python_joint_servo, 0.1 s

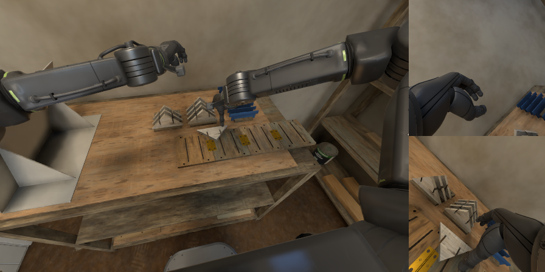R joints 122 39 -132 115 60 -50 87, 545 -150 131, 3 1 -100, 100 5 3, 81, tips 13 -8 104, 20 87 105, 5 86 105, -8 33 56, -17 33 50. L joints 100 28 -92 101 30 -48 87, 623 -40 294, 49 -39 -78, -78 21 -59, 17, tips 13 -25 104, 20 -54 105, 6 -54 105, -8 -34 56, -18 -33 49. Torso joints 720. Base. Head -11 50. Camera 130 -15 526, 63 -12 -77, -19 -98 0
right.servo_j([2.122, 0.683, -2.309, 2.003, 1.042, -0.866, 1.511])
right.gripper.move(0.081)
right.move_thumb(0.013, -0.008, 0.104)
right.move_index(0.020, 0.087, 0.105)
right.move_middle(0.005, 0.086, 0.105)
right.move_ring(-0.008, 0.033, 0.056)
right.move_little(-0.017, 0.033, 0.050)
left.servo_j([1.740, 0.496, -1.614, 1.771, 0.523, -0.832, 1.519])
left.gripper.move(0.017)
left.move_thumb(0.013, -0.025, 0.104)
left.move_index(0.020, -0.054, 0.105)
left.move_middle(0.006, -0.054, 0.105)
left.move_ring(-0.008, -0.034, 0.056)
left.move_little(-0.018, -0.033, 0.049)
torso.move(0.720)
base.move(0.000, 0.000, 0.000)
head.move(-0.193, 0.872)

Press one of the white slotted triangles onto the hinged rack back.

right.servo_j([1.971, 0.659, -2.221, 1.967, 0.999, -0.948, 1.540])
right.gripper.move(0.080)
right.move_index(0.020, 0.086, 0.106)
right.move_middle(0.005, 0.087, 0.105)
right.move_ring(-0.008, 0.034, 0.055)
right.move_little(-0.018, 0.033, 0.050)
left.servo_j([1.740, 0.494, -1.614, 1.770, 0.523, -0.834, 1.520])
left.gripper.move(0.016)
left.move_middle(0.005, -0.054, 0.105)
left.move_little(-0.018, -0.033, 0.050)
